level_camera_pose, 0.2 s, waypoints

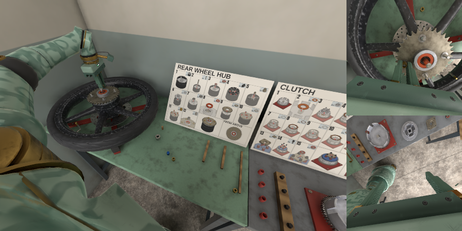R 522 189 -166, 0 100 1, 82 1 -57, 110. L -366 362 583, -1 100 0, -5 0 -100, 12. Base. Head 35 45. Camera 531, 0 71 71, 100 0 0
R631547208500600501582501443110 L408590396499600500495500400012 B500500500 E500500

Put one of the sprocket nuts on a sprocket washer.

L409591396499600500459500409007 E499500
